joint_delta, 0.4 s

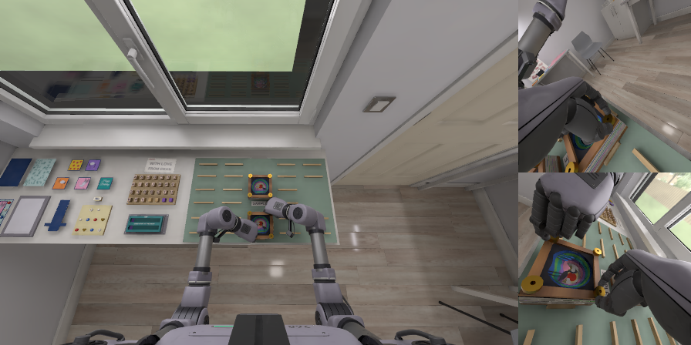R joints -12 -1 91 -143 65 104, 339 -58 76, 1 4 -100, 45 89 4, 6, tips 15 32 124, 22 62 125, 5 44 64, -12 41 57, -27 39 53. L joints -14 -5 93 -149 96 64, 235 47 75, -1 -4 -100, 41 91 -4, 4, tips 13 -33 123, 22 -61 124, 5 -44 67, -11 -40 59, -27 -37 54. Torso joints 776. Base. Head 0 69. Camera 216 0 924, 36 0 -93, 0 -100 0

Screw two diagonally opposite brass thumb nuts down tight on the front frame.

R430468563406359704494t502502500i499497499m500501503r500500503l500500501 L552462459391622335496t505491498i499507497m500499496r500499497l500499497 B500500500 E499500
